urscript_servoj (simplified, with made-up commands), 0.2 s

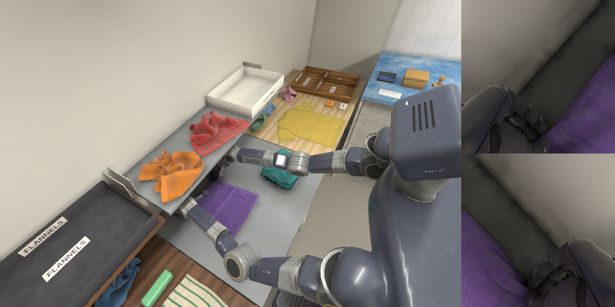R joints 2 60 -30 24 30 -43 -8, 737 -121 16, 2 1 -100, 96 26 2, 3, tips 16 40 122, 21 57 124, 4 59 125, -13 54 122, -27 56 110. L joints 2 60 -34 25 33 -43 -5, 736 116 17, 2 0 -100, -97 26 -2, 5, tips 16 -39 122, 21 -58 125, 4 -61 125, -12 -57 122, -28 -58 109. Torso joints 595. Base. Camera 181 430 978, 43 -56 -71, -84 -54 -8
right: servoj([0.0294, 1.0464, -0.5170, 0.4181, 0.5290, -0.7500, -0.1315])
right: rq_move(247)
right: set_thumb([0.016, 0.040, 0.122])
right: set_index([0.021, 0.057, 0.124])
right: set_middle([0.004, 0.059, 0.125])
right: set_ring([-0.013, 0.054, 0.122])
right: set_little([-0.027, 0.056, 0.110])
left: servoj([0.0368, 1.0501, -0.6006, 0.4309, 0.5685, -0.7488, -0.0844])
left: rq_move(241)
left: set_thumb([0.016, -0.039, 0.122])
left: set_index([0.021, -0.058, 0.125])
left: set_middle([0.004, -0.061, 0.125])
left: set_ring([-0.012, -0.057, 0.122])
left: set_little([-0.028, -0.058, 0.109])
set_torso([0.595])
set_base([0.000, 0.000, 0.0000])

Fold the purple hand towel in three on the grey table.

right: servoj([0.1043, 0.9285, -0.5354, 0.6542, 0.4701, -0.7557, -0.0769])
right: rq_move(255)
right: set_thumb([0.016, 0.047, 0.120])
right: set_index([0.021, 0.052, 0.122])
right: set_middle([0.004, 0.056, 0.124])
left: servoj([0.1169, 0.9394, -0.6216, 0.6602, 0.5012, -0.7465, -0.0197])
left: rq_move(255)
left: set_thumb([0.016, -0.045, 0.120])
left: set_index([0.021, -0.054, 0.123])
left: set_middle([0.004, -0.058, 0.124])
left: set_ring([-0.012, -0.056, 0.122])
left: set_little([-0.028, -0.057, 0.109])
set_base([0.000, 0.000, 0.0001])
